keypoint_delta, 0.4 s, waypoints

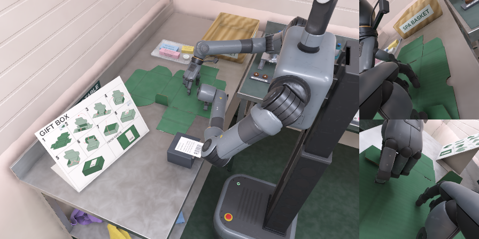R 65 1082 1220, -1 100 -1, -60 -1 -80, 50, tips 17 -1 123, 27 89 125, 6 44 74, -13 41 66. L 128 1087 1107, -1 100 9, 2 9 -100, 28, tips 17 -16 108, 27 -77 109, 6 -44 75, -13 -40 67. Base. Camera 1099, 0 74 67, 100 0 0

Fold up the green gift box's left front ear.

R502514502505500502499500495t500501500i501504500m500500500r500500500 L479437465500501497499499506t501501501i501500500m500500500r500500500 B500500500
